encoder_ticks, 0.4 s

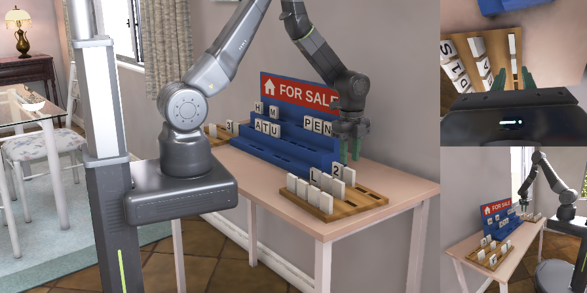R joints -1 49 91 0 40 -98, 550 -55 882, 0 0 -100, 99 16 0, 34. Torso joints 512. Base. Camera -203 -1191 1391, 28 90 -33, 95 -31 -5
2036,2604,3080,2051,2506,932,34,512,0,0,2048

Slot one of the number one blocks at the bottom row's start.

2036,2624,3078,2049,2486,933,34,511,0,0,2048
